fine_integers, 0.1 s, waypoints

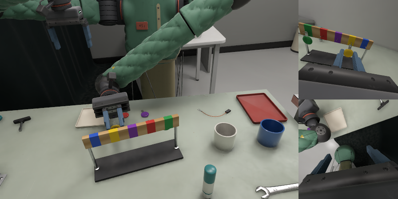R 598 -227 246, 0 0 -100, 0 -100 0, 110. L 863 -43 92, 94 32 -11, 32 -95 1, 27. Camera 1278 122 475, -81 -12 -57, -8 99 -9
59847,-22658,24599,31386,-11,-20,11000,86337,-4286,9187,-21679,-3706,-19345,2734

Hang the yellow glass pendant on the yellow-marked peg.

59882,-22633,24548,31396,-2,-5,11000,87688,-4345,9046,-21664,-3645,-19358,1825
